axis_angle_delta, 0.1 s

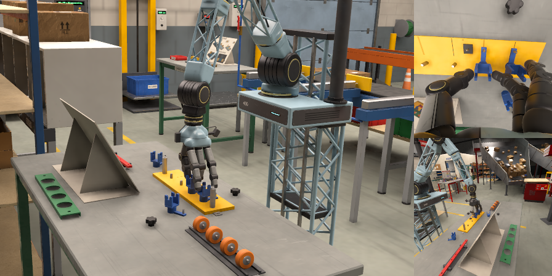R 549 213 75, 0 1 -100, -2 100 1, 38, tips 0 -32 176, 30 96 176, 0 29 178, -30 95 176. Base. Camera 1297 1668 645, -47 -85 -26, -88 47 3

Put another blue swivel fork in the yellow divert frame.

gripper: 3.9; thumb: 0.0 0.0 0.0; index: 0.0 1.6 -0.9; middle: 0.0 0.1 0.0; ring: 0.0 1.6 -0.9
